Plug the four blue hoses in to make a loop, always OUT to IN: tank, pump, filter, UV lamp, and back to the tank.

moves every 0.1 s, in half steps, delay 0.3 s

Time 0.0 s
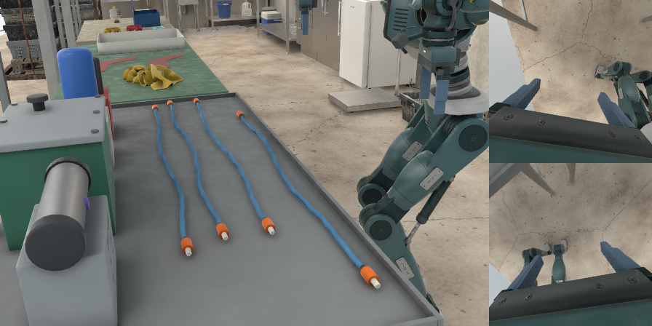C522 R553574748499600499507501600110e613531794 L598582523500600500506500600110e670527542

hold
B503501501
B510504505
B520508510
B530513515
B538517520
B545520523
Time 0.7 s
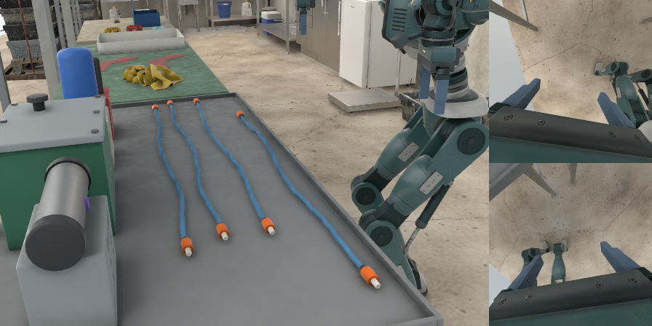C522 R550574747499600499506501600110e611531793 L597582522500600500505500600110e669527542

B551522526
B556524529
B559526531
B560527531
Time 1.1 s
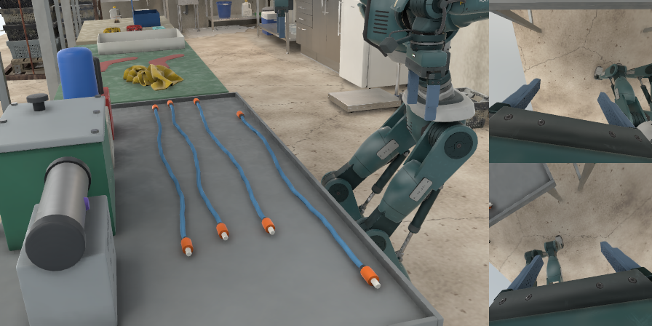C522 R527574734499600499499501600110e587531784 L588582512500600500499500600110e660527537

B560527531
B559526530
B555524528
B550522526
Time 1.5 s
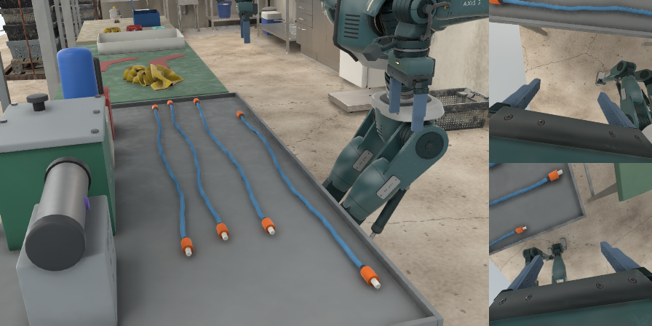C522 R494574712499600499490501599110e550531768 L575582497500600500489500599110e645527529

B544519523
B536516519
B527512514
B518508509
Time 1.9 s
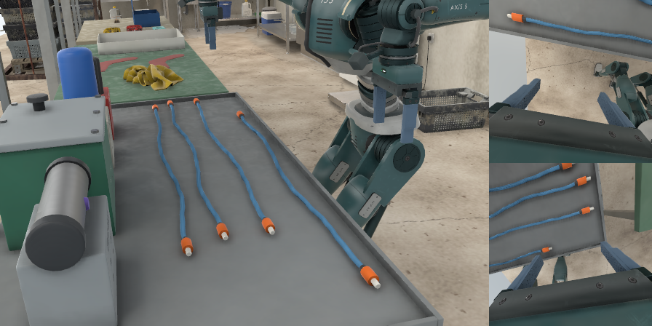C522 R466574689500600499482501598110e516531750 L566582482501600500481500598110e632527520

B509503504
hold
hold
hold
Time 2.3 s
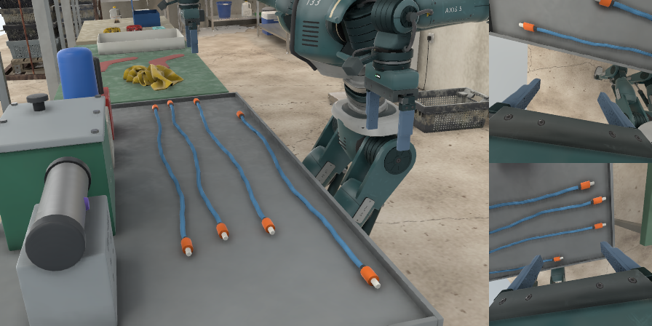C522 R454574678500600499478501598110e500531739 L562583475501600500477500597110e626527514

hold
hold
hold
R507510496501504502460 L496508493500498500460
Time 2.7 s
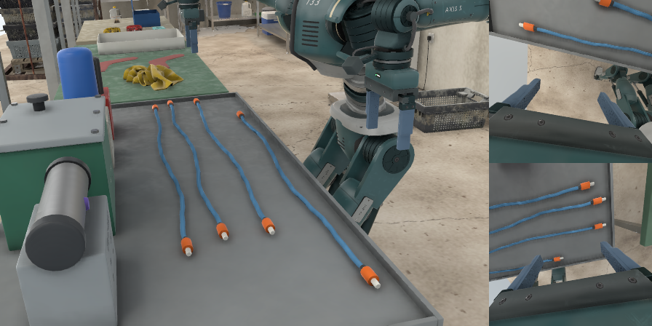C522 R454574678499600499478501598110e499531739 L562582475501600500477500597110e625527514

R516520490501508502460 L492518484498492501460
R520528489503516503460 L490524478495482503460
R522530488506526507460 L489524474493474506460
R522530488506532509460 L487524474491470506460
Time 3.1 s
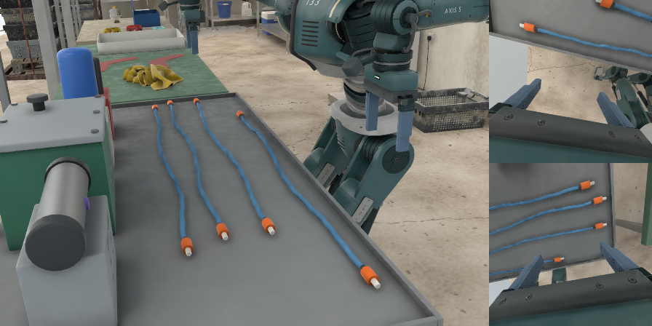C522 R455576678499600499480500598103e499531739 L561584474501600500476500597103e625527514

R520528489506534509461 L487524474491468506461
R520528489506534509500 L489524474489466507500
R522528488504534509500 L489524474489466507500
R522528488505536511500 L489522474491466506500
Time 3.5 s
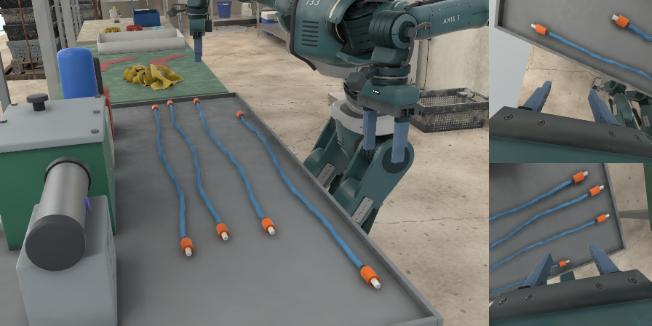C522 R460582675494600504500496600067e499533739 L558589469497600494457504590067e623528512

R522528488507536511500 L489522474491466504500
R522528488506534509500e481494482 L487522472489466505500
R522526488506534509500e481490484 L487522472489466507500
R524524488504536509500 L489520474491466506500
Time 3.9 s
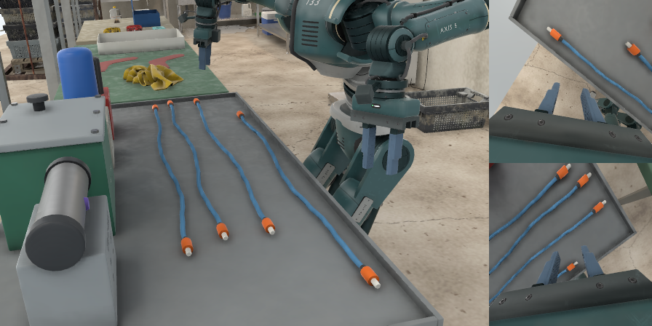C522 R465588672488599510527493596041e497533738 L556594463495599486435508575041e622528510

R524526488504536509500 L489520474491466506500
R524526488506534509500 L491520471491466506500
R526526487506534509500 L491520471489466507500
R526524487507536511500 L489520472489466507500
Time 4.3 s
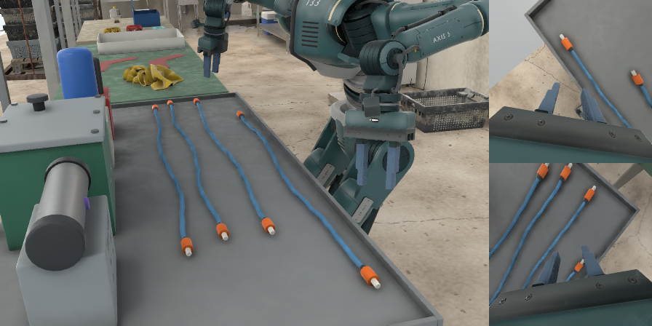C522 R470594670486597518551492585041e493532734 L553599457496597477417510555041e619529507

R526524487505536511500 L489518472491466506500e481514482
R528524487504534509500 L491518471491466504500e481516482
R528522487506534509500 L489518472489466507500
R528522487506536509500 L489518472489466507500
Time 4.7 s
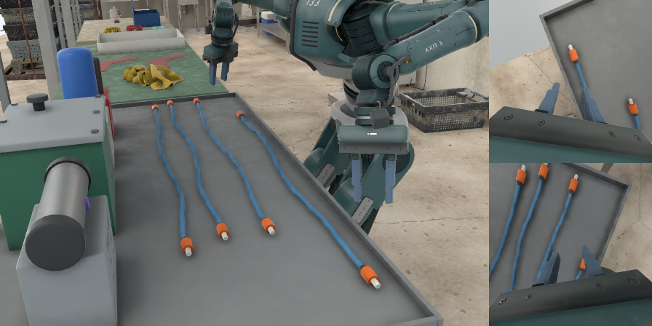C522 R476600667485595527573492568041e486532727 L551603451498595469405508531041e615530504

R527522485504536509500 L490516470491466506500
R529522484504534509500 L490516470491466506500
R529522486506534509500 L488516470491468504500
R531522484504530507500 L488516470493472504500
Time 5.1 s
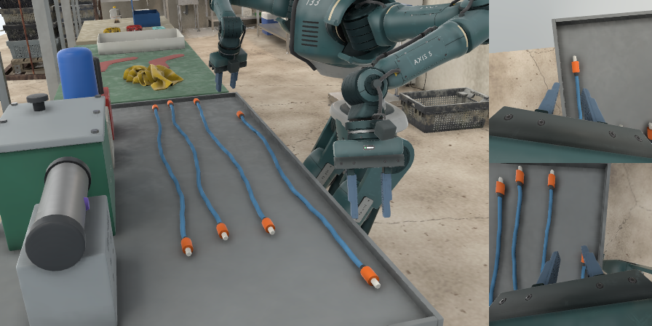C522 R482605664487593535588495547041e479534718 L549607444503593462400505505041e610533500

R533520483503524505500 L488516470493478504500
R529516484503514503500 L489512474495486503500
R520514489 L491510482
R511508493 L496506491
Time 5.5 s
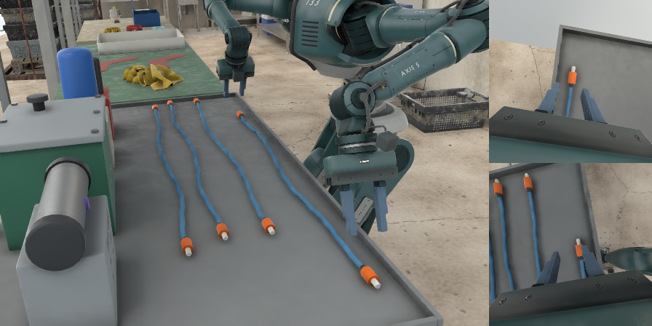C522 R488610661491591541597499524041e474537709 L546611438509590458402501482041e604536496

R503502497498500501500
hold
hold
R499508504 L501506498
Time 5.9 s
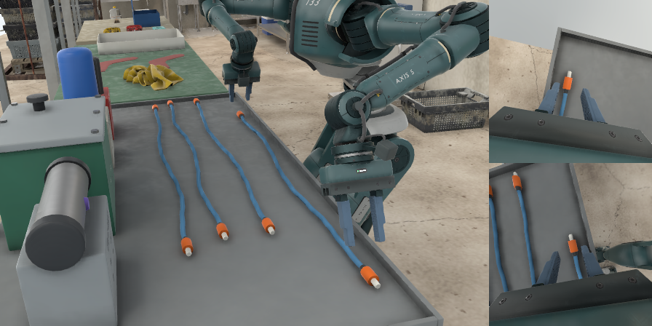C522 R492612659491590543598500520041e471540703 L545613434510590457402500478041e600538494

R500518506e501504502 L503516495
R501532510e501512502 L504530491500498500500
R501542512 L505542488500496500500
R501544512501500498500 L504544491
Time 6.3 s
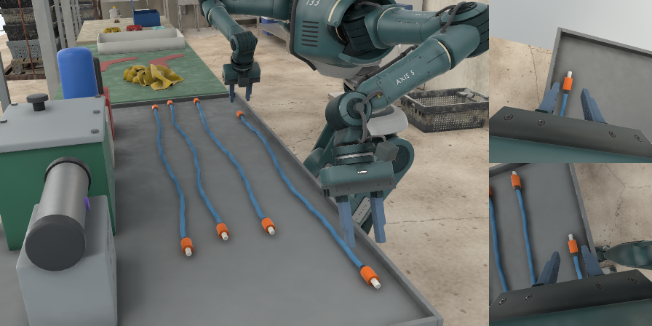C522 R492613660491590542598500520041e471540703 L545613434509590457402500478041e600538494

R501540510 L505538495499498498500
R500534506 L501532498
R501528504 L501524498500500500500
R501518502 L501516498
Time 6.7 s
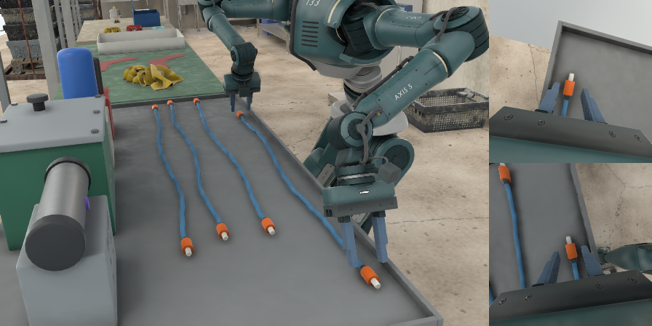C522 R492622662492590543598499520041e471544704 L546622432511590457403500477041e597540493

R501510502 L499510498
R500504500
hold
hold
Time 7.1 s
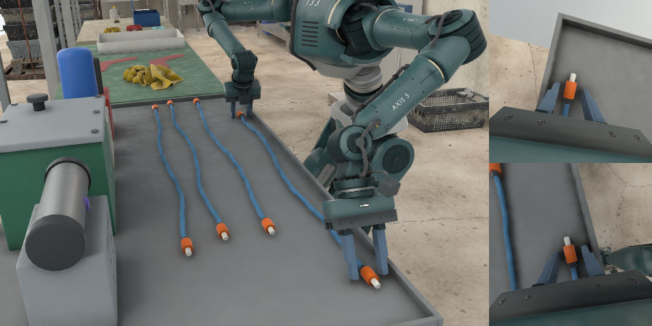C522 R492627663492590542598499520041e471548704 L547627431511590457403501476041e594541492

R500500500500500500460 L500500500500500500460
hold
hold
hold
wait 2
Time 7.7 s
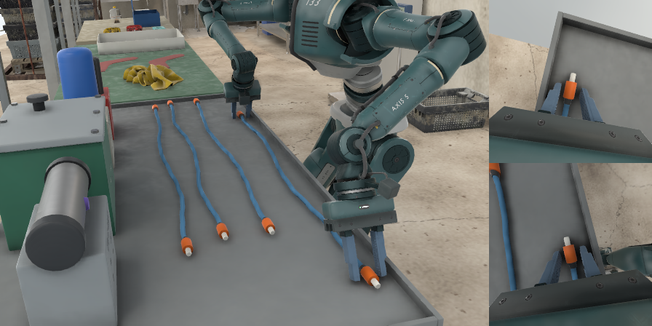C522 R492628663492590543598499520031e471548704 L546627431511590457403500476032e594541492

R499496498 L501492502
R501486496 L500478506
R502470491 L494456516
R500452485 L485432529
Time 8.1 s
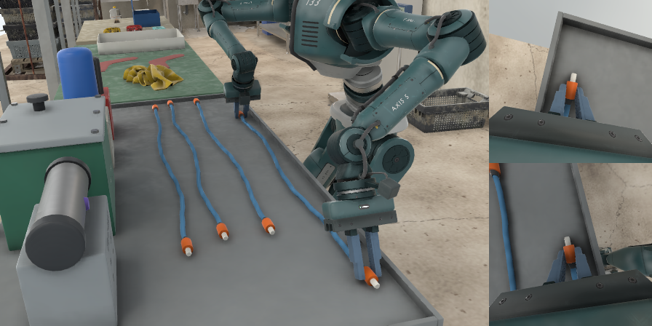C522 R492628663492590543598499520018e471548704 L546627431511590457403501476018e594541492

R493440481498494501500 L474422542502506499500
R482438478498484501500 L456426555502516499500
R469444475500474500500 L442444563500526500500
R458452474500468500500e501458489 L433464567500532500500e499508498
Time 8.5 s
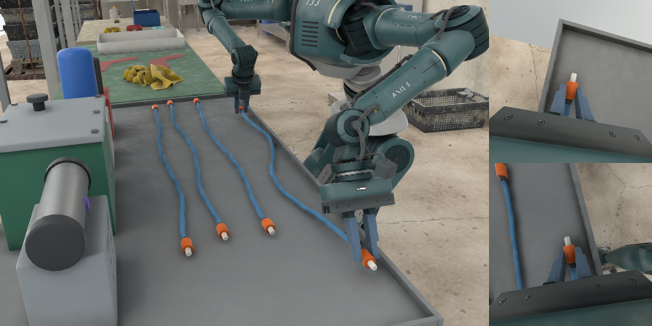C522 R492621661492590543598499520018e471545703 L545618435511590457403500476018e598539493

R450464476500464500500 L429480568502536499500
R442472476500462500500 L425492569502538499500
R436482477500462500500 L423498571502538501500
R437488479500464500500 L423500571501538502500
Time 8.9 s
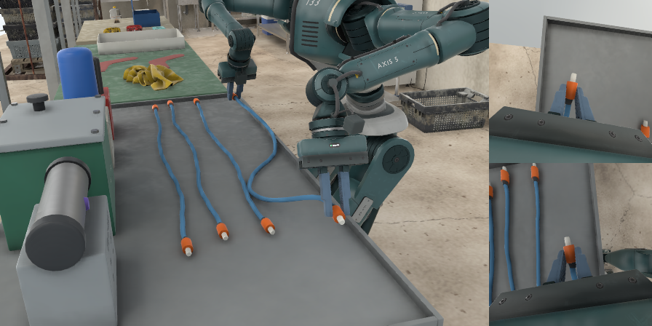C522 R486609656484590540593500537018e471536701 L533605448503590456400501494018e600538494

R435494480498464501500 L425500571500536500500
R435498480498462501500 L425502571502536499500
R435500482500462500500 L425500571502538499500
R435500482500462500500 L425500569500538500500
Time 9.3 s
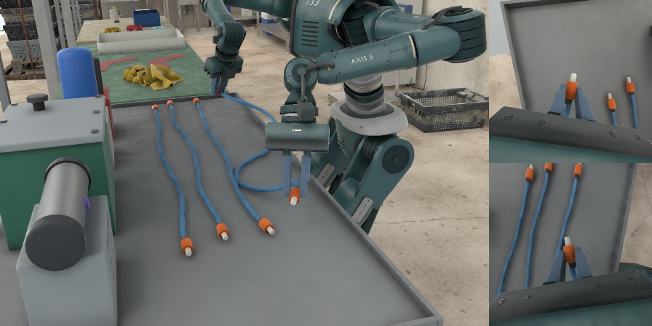C522 R473604651473590534578499562018e472532702 L517604463490590457403500522018e595540492

R435500480498462501500 L425500571501536502500
R435500480498462501500e504496509 L425500571502536501500
R437500479500462500500e503494503 L425500571502538499500
R436502477501462502500e501500504 L425498571500538500500
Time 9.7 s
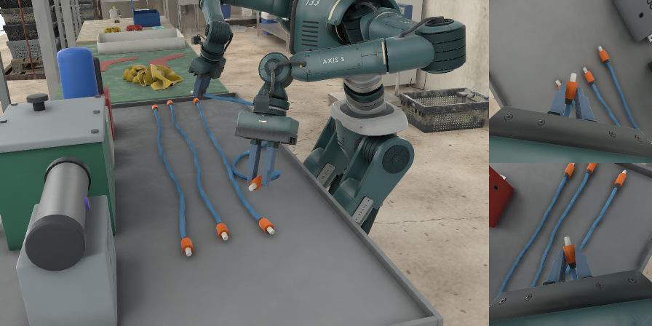C522 R459604646465590525557500582018e473532704 L500604478479590461413501549018e585544489

R436506477500464500500e500502500 L428498572500538500500
R439508479500464500500e498506501 L427498570501536502500e433516503
R440508476498462501500 L425500569501536502500e430514508
R442512476498462501500 L425502569500538500500e430512510
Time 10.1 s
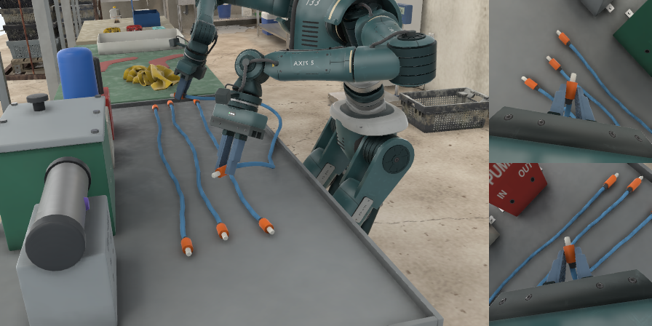C522 R444604641458590513530500595018e473531706 L483604494469590469430501572018e571550488

R442516476500462500500 L424508567502536499500e429516514
R442520474500462500500 L419512562500536500500
R443524471500468500500 L416522557500532500500
R445530473500476500500 L411532548501524502500
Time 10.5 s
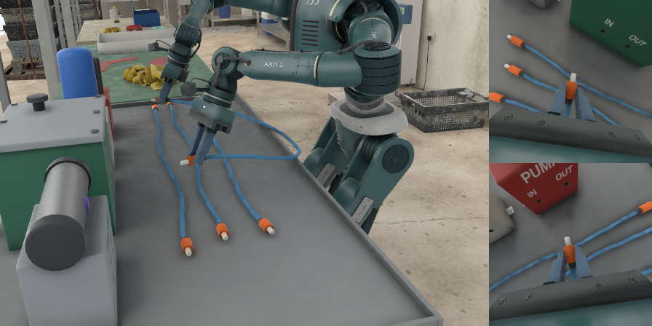C522 R431606636456590500503501600018e473533705 L467604509462590479453501588018e556553489

R450530474500484500500 L416538534501514502500
R457530478 L427540521
R469526483 L445534510
R481518489 L464526503
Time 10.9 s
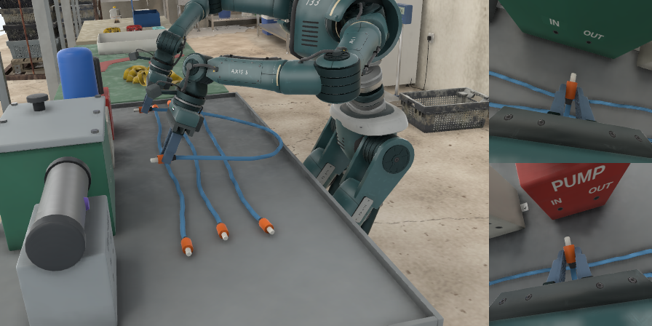C522 R418612630457590490479501598018e470538700 L448609522458590489475500597018e539558495

R490508494 L481514499
hold
hold
hold
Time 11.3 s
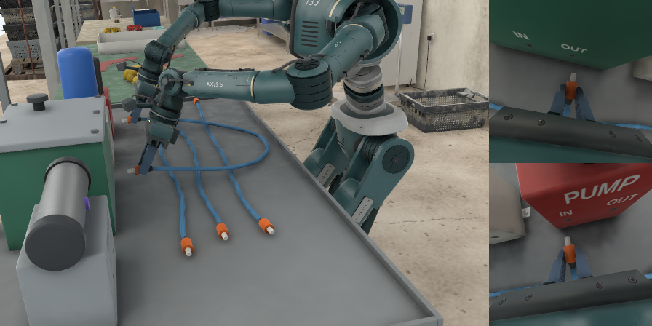C522 R410617626458590489476501597018e468542694 L435616525457590490477500597018e528563502

R500500500
R498500501 L499502498
R487500505 L491502490
R478498510 L483504482
R473498507 L477504481
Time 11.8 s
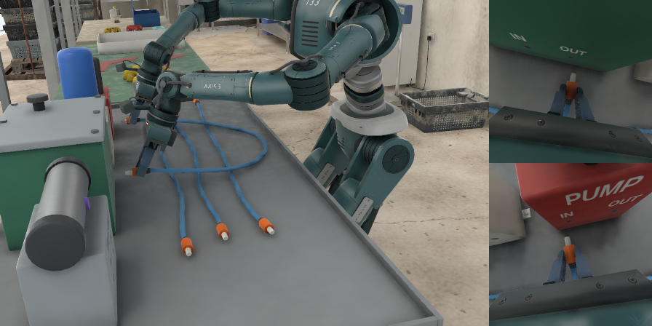C522 R410617626457590489476501597018e468542694 L435617524457590490477500597018e528563502

R473500501 L474502486
R474500496 L475500490
R476500496 L476498494
R474500496499500502500 L473498492
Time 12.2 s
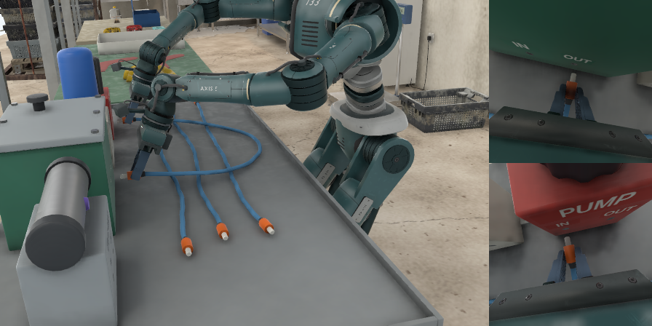C522 R406617627458590489476501597018e468543693 L431618521457590490477500597018e526563504

R470502497 L467500492499500504500
R466500496499502504500 L469500493500500506500
R462500497498502507500 L467500494500500506500
R456500497 L463500491500500508500
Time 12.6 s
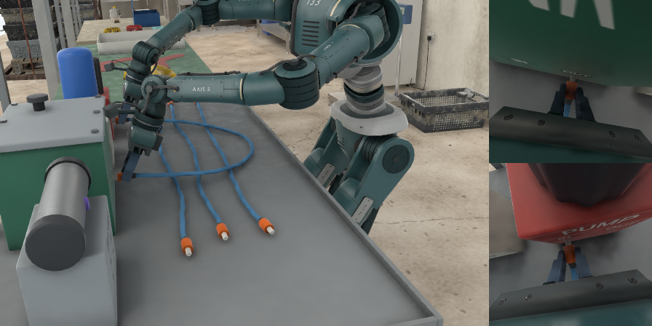C522 R401617626457590489476501597018e467545690 L426618520458590490477500597018e522563507

R456500497498502509500 L465500493498500509500
R458500498 L463500493
R461500500 L465500493
R473500499500500506500 L476500496500500506500e499492498
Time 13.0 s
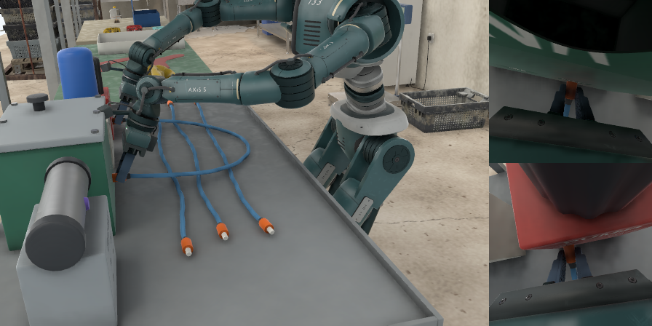C522 R399617626457590488476502597018e467546687 L424618519457590490477500597018e520564509

R485502500501500502500 L489502497499500504500
R496502501500500500500 L498502501501500502500
R502502501501500498500 L502502501500500500500
R505502503 L505502503499500498500
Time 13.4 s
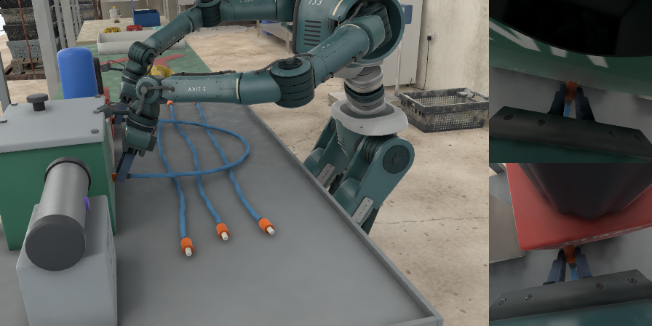C522 R399617626457590489477501597018e467546687 L424618519458590490477500597018e519563509

hold
hold
R502502501501500498524 L502502501499500498524
R500502500 L501502502
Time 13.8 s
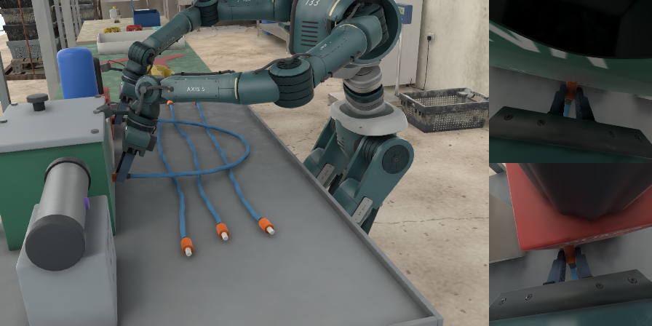C522 R399617626457590489477501597018e467545688 L424618519458590490477500597018e520563508

R498498501 L498500501
R498496501 L499496498
R504486501498500501500 L506488500
R513472503 L515474502
